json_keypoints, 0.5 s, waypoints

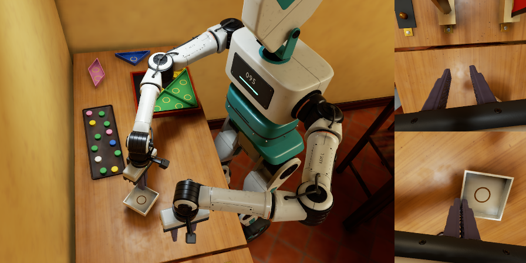R 556 3 47, 1 0 -100, 87 49 0, 3. L 540 251 118, 0 0 -100, 97 -24 0, 40. Base. Camera 763 540 1096, -38 -49 -79, -84 53 8
{"right": {"points": [555.4, 3.6, 167.4, 546.3, -2.5, 47.4, 566.2, 8.9, 47.5]}, "left": {"points": [540.1, 250.5, 237.8, 569.2, 243.5, 117.8, 511.2, 257.8, 117.7]}, "base": [0.0, 0.0, 0.000]}

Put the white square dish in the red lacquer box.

{"right": {"points": [505.4, -84.7, 206.3, 498.6, -91.2, 86.3, 512.8, -77.0, 86.4]}, "left": {"points": [539.8, 250.0, 238.1, 569.0, 243.2, 118.1, 511.0, 257.5, 118.1]}}
